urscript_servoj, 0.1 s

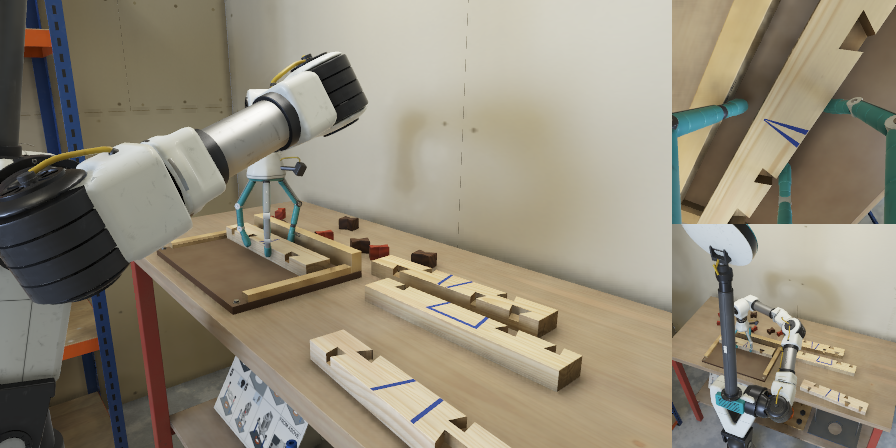R joints 122 -6 -104 68 -64 84 70, 523 210 887, -3 -1 -100, -100 0 3, 92, tips 0 -52 199, 45 28 199, -45 28 199. Torso joints 199. Base. Camera 24 -739 1215, 56 78 -26, 81 -59 -2
servoj([2.1258, -0.0992, -1.8229, 1.1930, -1.1175, 1.4663, 1.2166])
rq_move(120)
set_thumb([0.000, -0.052, 0.199])
set_index([0.045, 0.028, 0.199])
set_middle([-0.045, 0.028, 0.199])
set_torso([0.199])
set_base([0.000, 0.000, 0.0000])

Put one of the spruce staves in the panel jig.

rq_move(131)
set_thumb([0.000, -0.044, 0.199])
set_index([0.045, 0.026, 0.199])
set_middle([-0.045, 0.026, 0.199])
set_base([0.000, 0.000, -0.0001])
